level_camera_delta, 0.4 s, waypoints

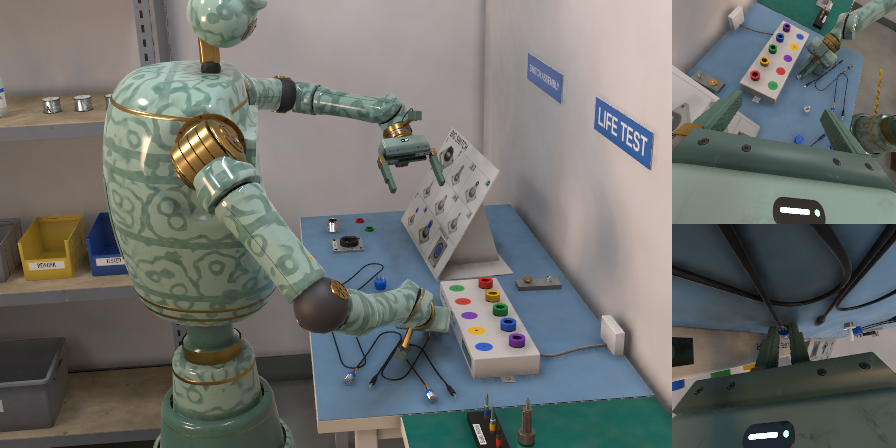R 165 882 1678, 27 64 72, -94 1 35, 15. L 158 649 1952, 25 63 -73, -95 0 -33, 110. Base. Camera 898, -2 35 93, 100 4 0

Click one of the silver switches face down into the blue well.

R508445498490488503485 L500500500 B500500500
